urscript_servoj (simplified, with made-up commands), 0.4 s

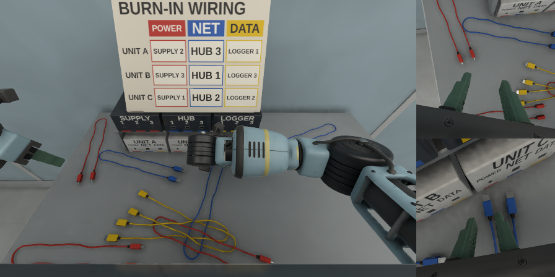R joints 90 11 -91 95 39 -91 99, 519 -10 46, 50 -12 -86, -24 -97 -1, 28. L joints 104 87 -77 127 87 -78 21, 409 383 204, 30 -11 -95, -35 -94 0, 44. Torso joints 453. Base. Head 0 48. Camera 164 0 546, 67 0 -74, 0 -100 0
right: servoj([1.5756, 0.1960, -1.5904, 1.6591, 0.6778, -1.5940, 1.7313])
right: rq_move(190)
left: servoj([1.8128, 1.5146, -1.3384, 2.2244, 1.5178, -1.3602, 0.3648])
left: rq_move(152)
set_torso([0.453])
set_base([0.000, 0.000, 0.0000])
set_head([0.0006, 0.8371])

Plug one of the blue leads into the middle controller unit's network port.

right: servoj([1.5503, 0.1990, -1.6178, 1.5865, 0.6536, -1.5244, 1.7207])
left: servoj([1.8118, 1.5144, -1.3392, 2.2244, 1.5170, -1.3593, 0.3650])
set_base([0.000, 0.000, -0.0001])
